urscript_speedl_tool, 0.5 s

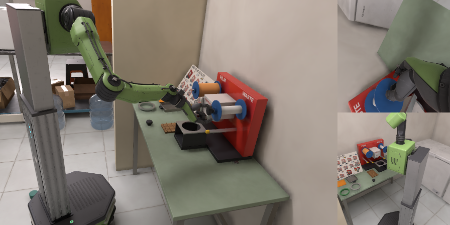R 234 511 1051, 96 -1 27, 12 90 -42, 26, tips 17 20 124, 15 78 125, 6 43 74, -10 40 66. Base. Camera 775, 3 44 90, 100 -8 0

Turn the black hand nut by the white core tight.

speedl(in_tool([-0.067, -0.046, 0.000, -0.03, -0.03, 0.03]), a=5)
rq_move(174)
set_thumb([-0.003, -0.015, 0.002])
set_index([0.000, 0.000, 0.000])
set_middle([0.000, 0.000, 0.000])
set_ring([0.000, 0.000, 0.000])
set_base([0.000, 0.000, -0.002])
